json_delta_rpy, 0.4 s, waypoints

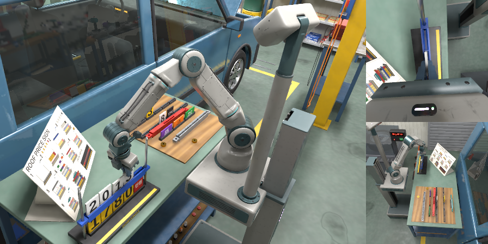R 354 361 1018, 0 -24 -97, -100 1 0, 6. Base. Camera -256 1067 1905, 40 -72 -56, -84 -53 9

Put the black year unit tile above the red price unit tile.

{"arm": {"position": {"x": 0.2, "y": -0.4, "z": 8.5}, "rotation": {"roll": 0.0, "pitch": 0.1, "yaw": 0.0}, "grip": 0.26}}
